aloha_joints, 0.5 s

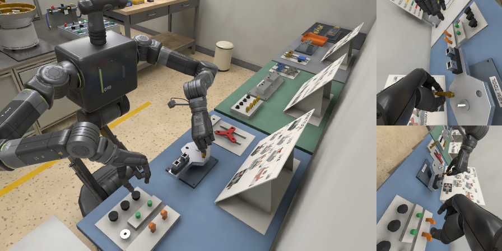R joints 65 68 -49 111 91 -63 -46, 490 -276 997, 41 -11 -91, 26 96 0, 22, tips 15 21 124, 15 73 125, 6 44 74, -10 41 66, -21 39 60. L joints 79 25 -70 99 53 -69 3, 550 6 972, 37 16 -91, -47 88 -3, 0, tips 15 -37 124, 16 -59 125, 7 -45 63, -10 -43 56, -22 -41 51. Torso joints 269. Base. Camera 847 -593 1613, -42 66 -63, 81 58 7
[1.381, 0.436, -1.229, 1.736, 0.918, -1.198, 0.048, 0.00, 0.015, -0.037, 0.124, 0.016, -0.059, 0.125, 0.007, -0.045, 0.063, -0.010, -0.043, 0.056, -0.022, -0.041, 0.051, 1.138, 1.188, -0.858, 1.930, 1.586, -1.108, -0.797, 0.23, 0.015, 0.021, 0.124, 0.015, 0.073, 0.125, 0.006, 0.044, 0.074, -0.010, 0.041, 0.066, -0.021, 0.039, 0.060, 0.269, 0.000, 0.000, 0.000]

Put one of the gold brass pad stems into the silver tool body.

[1.372, 0.438, -1.233, 1.736, 0.909, -1.190, 0.049, 0.00, 0.017, -0.047, 0.121, 0.018, -0.049, 0.122, 0.006, -0.045, 0.063, -0.010, -0.044, 0.055, -0.021, -0.041, 0.052, 1.138, 1.188, -0.858, 1.930, 1.586, -1.108, -0.797, 0.24, 0.015, 0.020, 0.124, 0.015, 0.073, 0.125, 0.006, 0.044, 0.074, -0.010, 0.041, 0.066, -0.021, 0.039, 0.060, 0.269, 0.000, 0.000, 0.000]
